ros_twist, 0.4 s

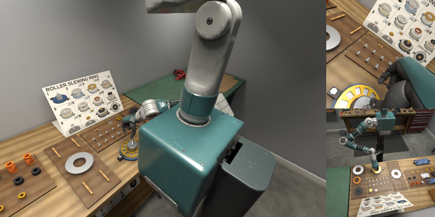R 444 -130 115, -2 13 -99, 99 12 0, 20, tips 15 22 125, 15 69 126, 6 44 74, -10 40 66, -22 39 60. Base. Camera -78 294 757, 49 -66 -57, -75 -65 11

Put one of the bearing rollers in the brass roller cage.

twist: {linear: {x: 0.056, y: 0.012, z: -0.030}, angular: {x: 0.02, y: 0.04, z: 0.69}}
gripper: {position: 0.003}
thumb: {thumb_x: 0.000, thumb_y: 0.009, thumb_z: 0.000}
index: {index_x: 0.001, index_y: 0.001, index_z: 0.000}
middle: {middle_x: 0.000, middle_y: 0.000, middle_z: 0.004}
ring: {ring_x: 0.000, ring_y: 0.000, ring_z: 0.003}
little: {little_x: 0.002, little_y: 0.000, little_z: 0.001}
cmd_vel: {linear: {x: 0.000, y: 0.000}, angular: {z: 0.000}}
